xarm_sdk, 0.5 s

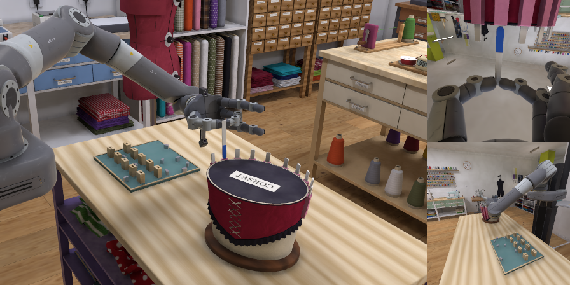R 583 -115 1055, -34 -93 13, 94 -34 1, 4, tips 0 -16 158, 30 95 176, 0 11 160, -30 94 177. Base. Camera -201 -898 1520, 63 65 -42, 73 -68 4
arm.set_servo_cartesian([582.6, -114.8, 1055.0, 5.2, 82.8, -104.8])
arm.set_gripper_position(20)
arm.move_thumb(0.0, -16.2, 157.9)
arm.move_index(30.3, 94.9, 176.5)
arm.move_middle(0.0, 10.7, 160.2)
arm.move_ring(-30.3, 94.2, 176.5)
base.move(0.0, 0.0, 0.0)

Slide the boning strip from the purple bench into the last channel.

arm.set_servo_cartesian([582.4, -116.7, 1045.6, 4.9, 82.8, -105.1])
arm.set_gripper_position(0)
arm.move_thumb(0.0, -12.4, 155.8)
arm.move_index(30.3, 94.6, 176.6)
arm.move_middle(0.0, 5.5, 157.7)
arm.move_ring(-30.3, 94.1, 176.6)
